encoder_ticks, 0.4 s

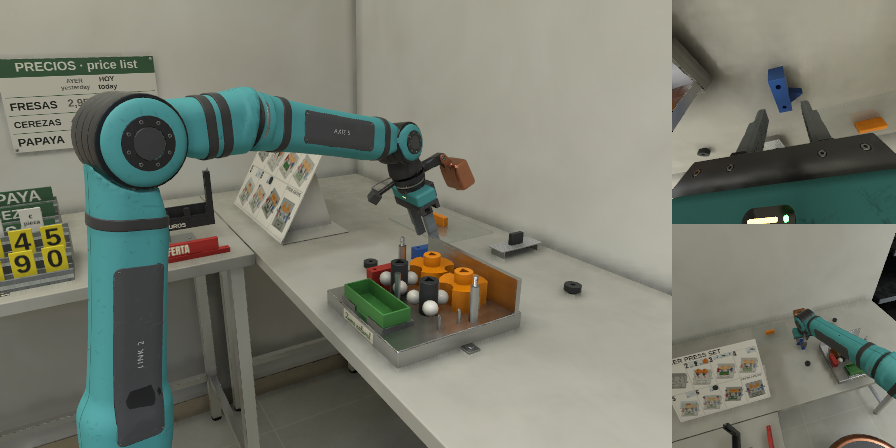R joints -38 3 100 -8 58 24, 626 411 62, 33 11 -94, -30 95 0, 46. Camera 341 -631 446, 7 94 -32, 100 -9 -3
1612,2083,3182,1951,2708,2320,46

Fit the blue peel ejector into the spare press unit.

1614,2087,3185,1951,2703,2320,46
